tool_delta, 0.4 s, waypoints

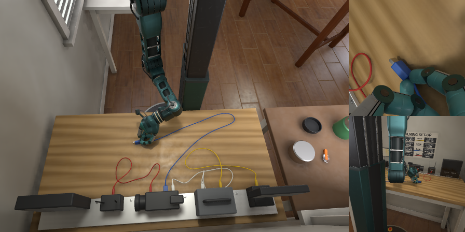R -130 947 346, -43 80 -41, 82 54 18, 14, tips 0 29 104, 11 7 151, -4 2 147. Base. Camera 967, 3 89 46, 100 -3 0

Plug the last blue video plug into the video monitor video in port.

R488477486506503482486t500500500i487493492m512492490 B500500500
